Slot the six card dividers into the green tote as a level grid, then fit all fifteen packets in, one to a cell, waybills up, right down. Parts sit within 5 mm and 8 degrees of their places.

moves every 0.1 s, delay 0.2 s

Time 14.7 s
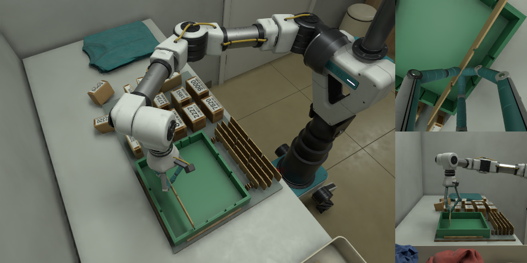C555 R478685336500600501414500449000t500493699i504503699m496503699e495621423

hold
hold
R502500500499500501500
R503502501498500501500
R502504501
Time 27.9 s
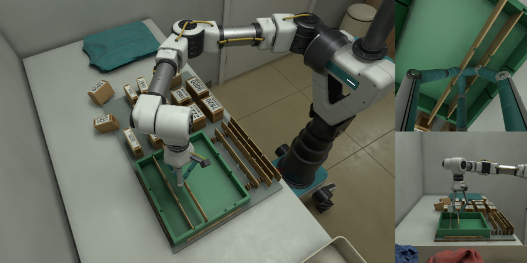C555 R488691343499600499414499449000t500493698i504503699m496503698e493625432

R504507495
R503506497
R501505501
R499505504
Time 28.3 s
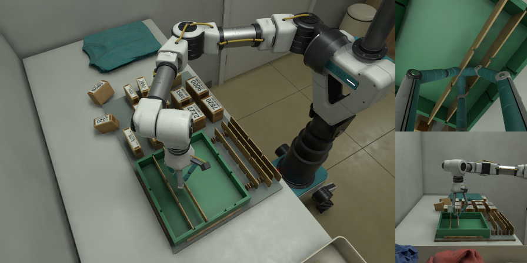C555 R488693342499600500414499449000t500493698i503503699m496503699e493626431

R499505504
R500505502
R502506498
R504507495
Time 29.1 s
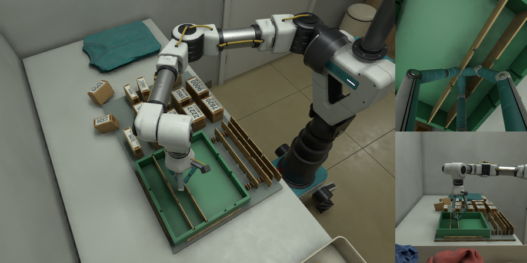C555 R488698342499600500414499449000t500493698i503503699m496503699e493628431

hold
hold
hold
Rt500514494i482489491m518489491
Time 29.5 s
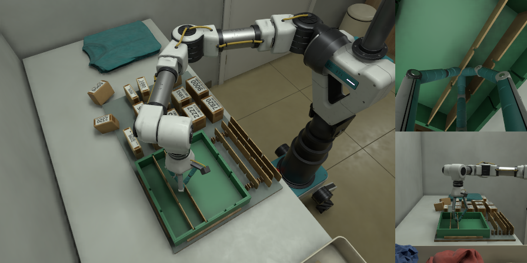C555 R488699342499600499414499449000t500493698i504503699m496503699e493629432

Rt500505498i494496497m506496497
Rt500499500i501500500m499500500
R501499500t500499500i501501500m499501500
Rt500498500i501501500m499501500
Rt500498500i502501500m498501500
Rt500498500i502501500
R502498500
Ri504501500m497501500
R502496500m497501500
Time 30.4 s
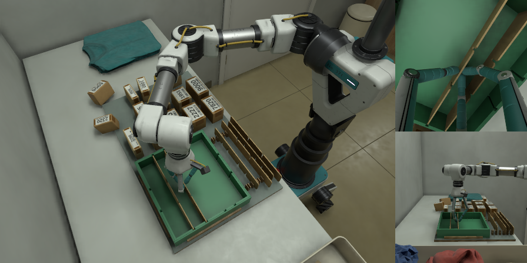C555 R488699342499600499414499449006t500489699i507505699m493505699e493629432

R501493500t500499500m497501500
R501481500t500499501
R502469500t500499501
R508466503e500483503
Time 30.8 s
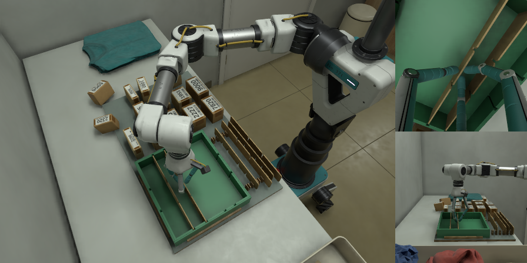C555 R488699342499600499414499449011t500488699i510506699m490506699e493629432

R518471509i501500500e500483508
R534482519e498491518
R550491528e498496525
R564496536
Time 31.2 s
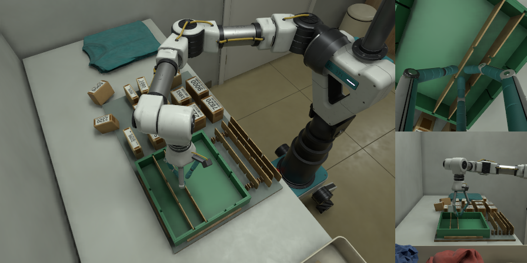C555 R491689344499600499414499449013t500487700i511506699m489507699e493623434

R573498541
R578499544501500499500
R579500545
R575502544
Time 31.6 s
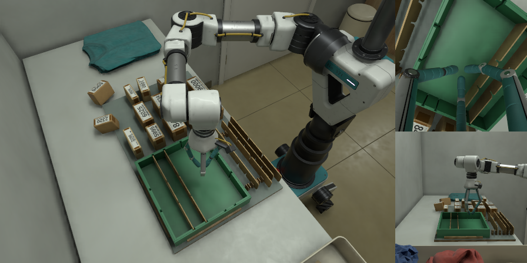C555 R510687355498600499414498449013t500487700i511506699m489507699e492623444

R569504540e500500512
R555508532
R540510522
R523508512
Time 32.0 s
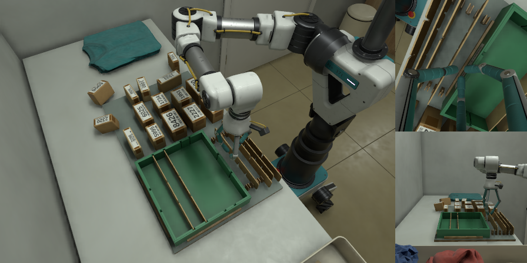C555 R530688368499600499414498449013t500487700i511506699m489507699e492623447

hold
R505501502
hold
hold
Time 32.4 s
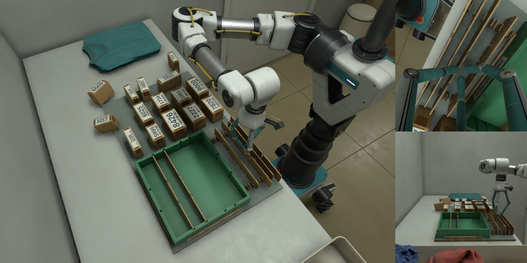C555 R540691374499600499414499449013t500487700i511506699m489507699e492623447

hold
R501505499
R501511499
R501515499
R502514499
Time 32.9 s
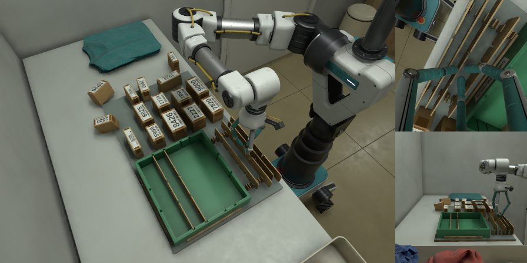C555 R541692374500600500414500449013t500487700i511506699m489507699e492624447

R502510500
hold
hold
hold
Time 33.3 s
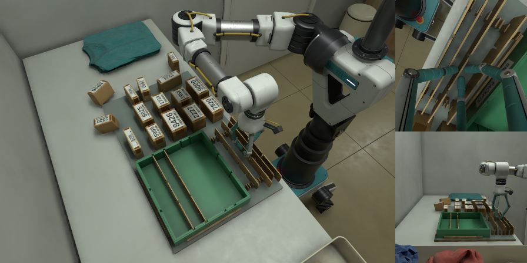C555 R541696374500600500414500449013t500487700i511506699m489507699e492626447

hold
Rt500505500i496498500m503498500
hold
Rt500505500
Rt500501500i496498500m503498500
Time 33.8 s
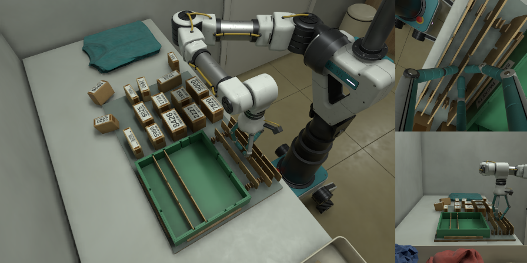C555 R541696374500600500414500449011t500488700i511506699m490506699e492627447

Ri496497500m499500500
R501499499i496497500m499500500
Ri495497500
Rt500508497i491494496m509495497
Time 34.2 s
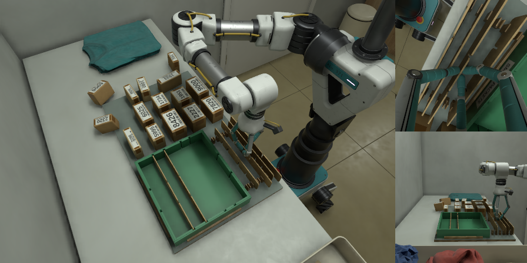C555 R541696374500600500414500449005t500491700i506504700m492505699e492627447

Rt500516494i483489491m519489492
Rt500522490i476485485m526485487
R501494500t500521491i477485487
R501486500i477485487m523486488
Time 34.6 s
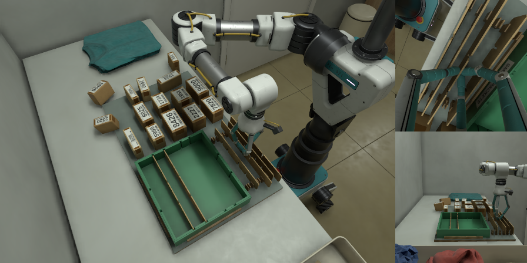C555 R541696374500600500414500449000t500492699i504503699m494504699e492627447

R501472499
R502456499
R502450499e503473501
R502453500
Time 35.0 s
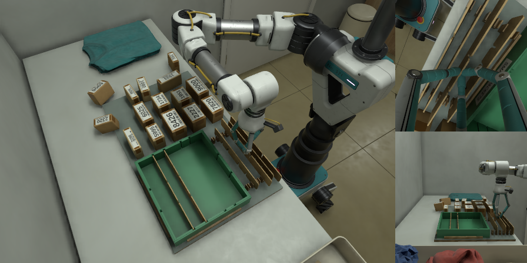C555 R540691374500600500414500449000t500493698i503504699m495504698e492623447

R498467498501508500500
R493481495501521500500
R485492490501537500500
R479497487500552500500e501493505
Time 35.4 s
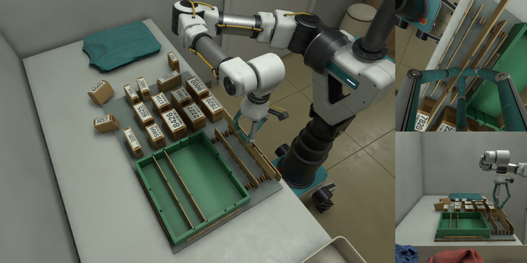C555 R541679374500600500414499450000t500493698i503504699m495504698e493617447

R475498484500563500500e501493505
R473498483499568500500e502491504
R472499482500570501500
R472499482500570501500
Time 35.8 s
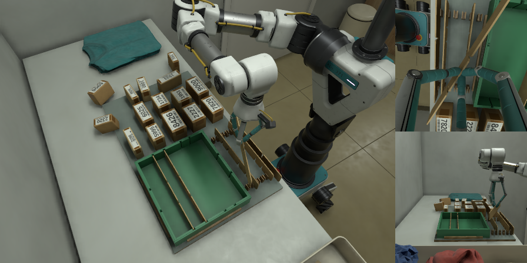C555 R533677369500600501400500506000t500493698i503504699m495504698e493614447

R472499483500571501500
R472499483500571501500
R472499483500571501500e501494497
R472499482500571501500e502491494
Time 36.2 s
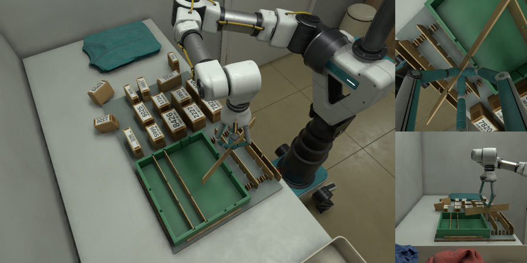C555 R525677364500600501426500568000t500493698i503504699m495504698e494612446

R472499482500571501500
R472499482500571501500
R472499483500571501500
R472499482500570501500
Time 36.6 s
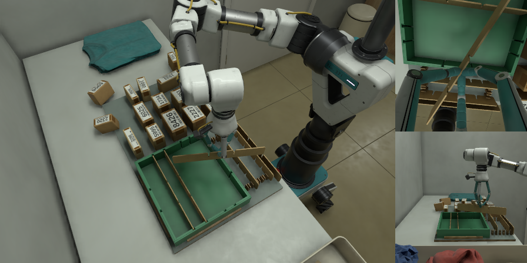C555 R516677359501600501496499600000t500493698i503504699m495504698e494610444

R475504484500563501500
R481512487500550501500e500502492
R488520492500534501500e499505497
R494523496
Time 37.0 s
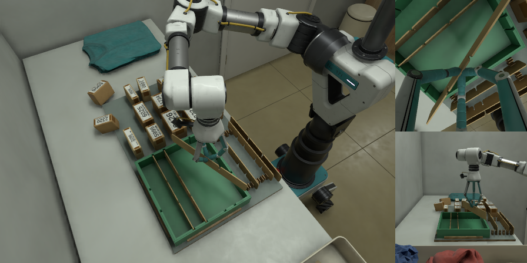C555 R507677353501600501567499575000t500493698i503504699m495504698e495608441

R498519498499508501500
hold
hold
hold
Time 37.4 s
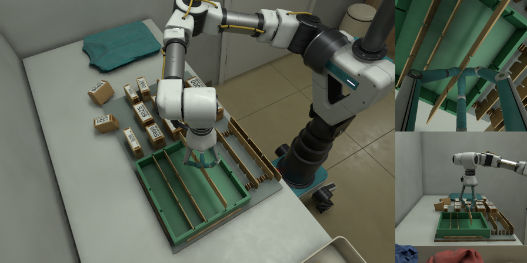C555 R503684351500600500586499552000t500493698i503504699m495504698e494610439

hold
R501501500501499500500
R501503501501498499500
R501505500
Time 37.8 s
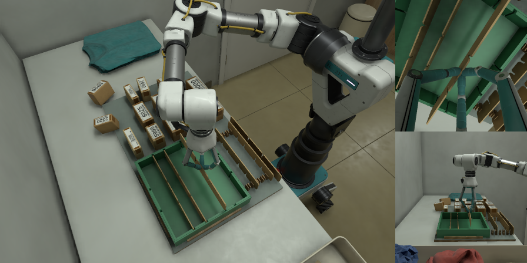C555 R503685351500600500586500551000t500493698i503504699m495504698e494610440

R501507500
R501507500
R501507500
R501507500
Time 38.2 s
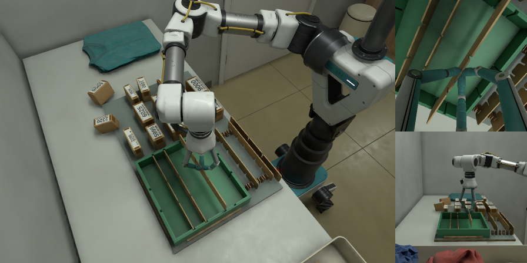C555 R503687351501600501585499553000t500493698i503504699m495504698e494611439

R501506500
R501504500
hold
hold
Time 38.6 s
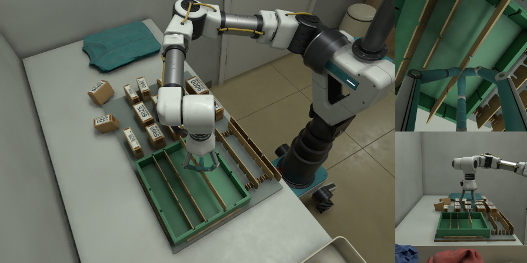C555 R503690351501600501585498553000t500493698i503504699m495504698e494613439

hold
R502499498
R503499497
R503500497
R502501497
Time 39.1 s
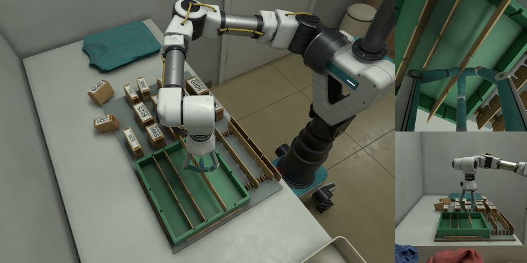C555 R503690351501600501585499553000t500493698i503504699m495504698e494613439

R502503498
R502504498
R502504500
R501504501
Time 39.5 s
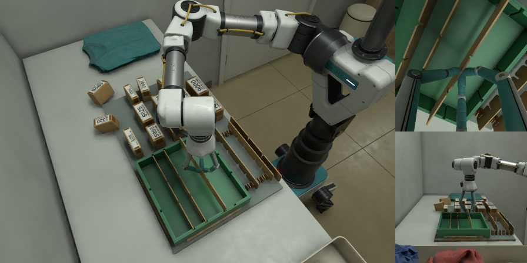C555 R503691351501600501585499553000t500493698i503504699m495504698e494613439

hold
hold
hold
hold
